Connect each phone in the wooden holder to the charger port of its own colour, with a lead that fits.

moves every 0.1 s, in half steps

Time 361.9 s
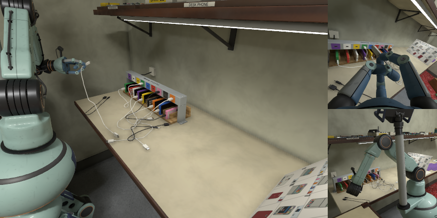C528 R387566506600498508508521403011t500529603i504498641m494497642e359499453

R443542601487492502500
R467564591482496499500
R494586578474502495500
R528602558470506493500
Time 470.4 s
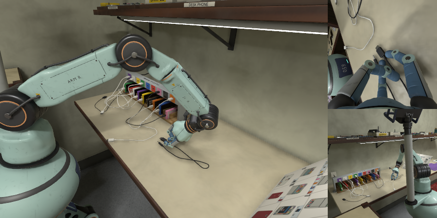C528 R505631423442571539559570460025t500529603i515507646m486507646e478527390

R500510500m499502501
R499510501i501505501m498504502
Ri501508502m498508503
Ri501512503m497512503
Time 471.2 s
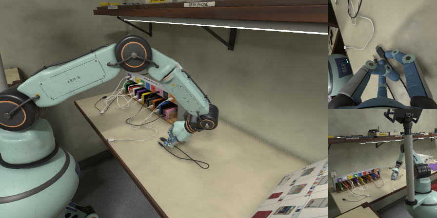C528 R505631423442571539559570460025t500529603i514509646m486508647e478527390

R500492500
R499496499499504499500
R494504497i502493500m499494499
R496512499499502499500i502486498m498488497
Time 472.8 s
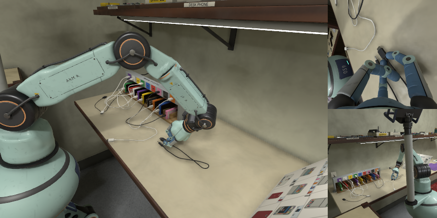C528 R503630423443572540559570459025t500529603i513511646m488511646e477526390

R507530496
R507532496i503498501m497498501
Ri505500502m495500503
R500524500i507505504m492505505
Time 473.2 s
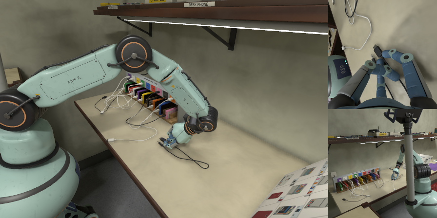C528 R505633422443572540559570459020t500529603i513499643m488499643e478527390

Ri509516507m489515508
Ri504520507m495519507
Ri480505494m518504495
hold
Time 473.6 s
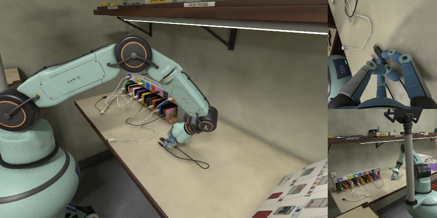C528 R504633422443572540559569459011t500529603i506500642m494499643e478527390

hold
hold
Rm512506497
hold
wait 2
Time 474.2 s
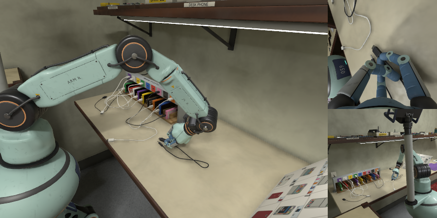C528 R504633422443572540559569459010t500529603i505499642m495498642e478528390

hold
R497486503497504497500
R497458503491510492500
R493432507481524487500
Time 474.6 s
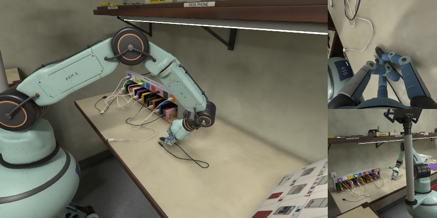C528 R504630423446575540559567455012t500529603i506504644m495504645e476522390

R487422513470540485500
R478424523467548482500
R471428530469550481500
R465434539474552478500
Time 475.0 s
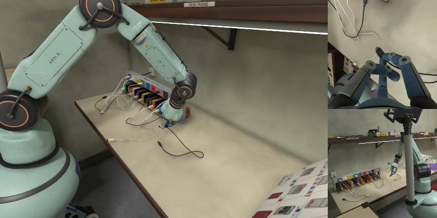C528 R501614427470589535546546424013t500529603i506505644m495505645e458498392

R462440544479552476500
R460442550487554476500
R458448554494556475500
R458456560501556476500
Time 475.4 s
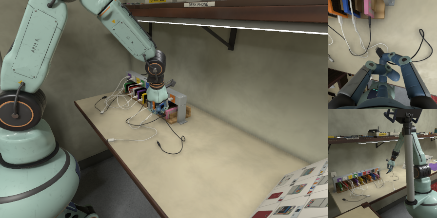C528 R492600439505595532514531406013t500529603i506505644m495505645e434482394

R460462564508554477500
R463470567517554480500
R467478568522552483500
R473486568527550487500
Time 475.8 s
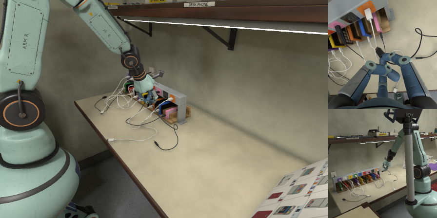C528 R485594454532587537483543411013t500529603i506505644m495505645e420476393

R480496570532550490500
R489506565534548494500
R497514564534544497500
R506522559534540497500
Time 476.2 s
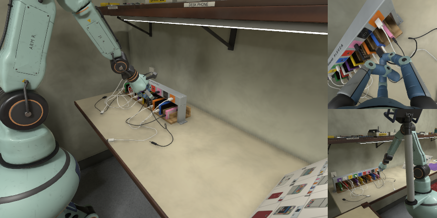C528 R484595468549576543459564435013t500529603i506505644m495505645e420477400

R515530551531534500500
R519528538525526500500
R517522525517520500500
R519522518510512498500
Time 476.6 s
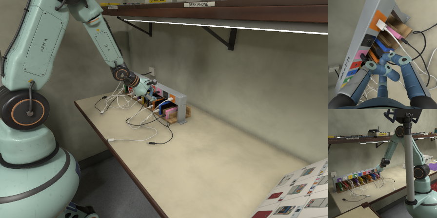C528 R488601476558569545448573455013t500529603i506505644m495505645e425483409

R521522518506506500500
R517516511
R507506504
R501500501
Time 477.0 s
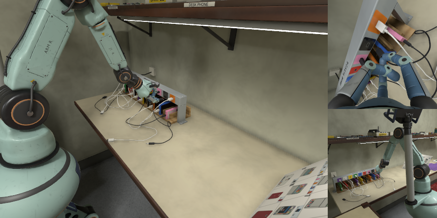C528 R491603478558568545448573457013t500529603i506505644m495505645e428486413

hold
hold
hold
Ri492494494m507494494
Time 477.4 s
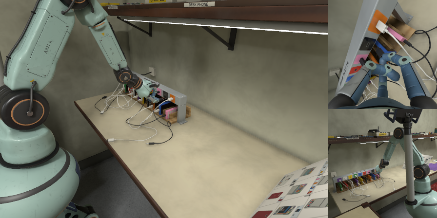C528 R491603478558568545448573457013t500529603i506505644m495505645e428486413

hold
hold
hold
hold
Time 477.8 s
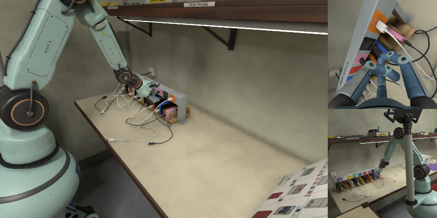C528 R491603478558568545448573457010t500529603i506500643m495500643e428486413

hold
hold
hold
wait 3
R501496504499500493500
